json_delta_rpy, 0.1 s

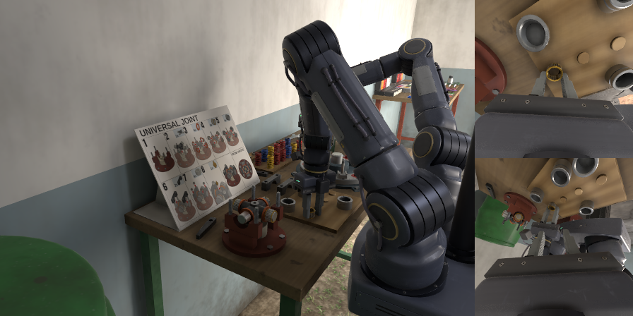R 397 -182 1026, -34 66 -67, -66 -67 -33, 37. L 337 -45 881, 0 1 -100, -49 -87 0, 30. Base. Camera -25 840 1375, 54 -77 -34, -82 -58 1

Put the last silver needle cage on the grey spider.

{"left": {"position": {"x": -0.1, "y": 0.7, "z": 7.5}, "rotation": {"roll": -0.9, "pitch": 0.1, "yaw": 1.0}, "grip": 0.00}}
